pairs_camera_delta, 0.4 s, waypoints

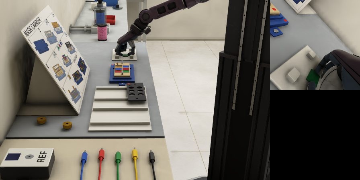R -45 -153 1716, -1 92 38, -99 5 -14, 11, tips 15 22 90, 14 56 91, 5 37 57, -8 34 51, -18 33 46. Base. Camera 522, 1 -92 -38

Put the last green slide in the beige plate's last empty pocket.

position x=+0 y=-25 z=-13 rotation rx=+0.0 ry=+0.0 rz=-0.1 grip=-4 thumb thumb_x=+0 thumb_y=+2 thumb_z=-1 index index_x=+0 index_y=-3 index_z=-1 middle middle_x=+0 middle_y=+0 middle_z=+0 ring ring_x=+0 ring_y=+1 ring_z=-1 little little_x=+0 little_y=+1 little_z=-1 | base forward=+0 left=+0 turn_left=+0.0
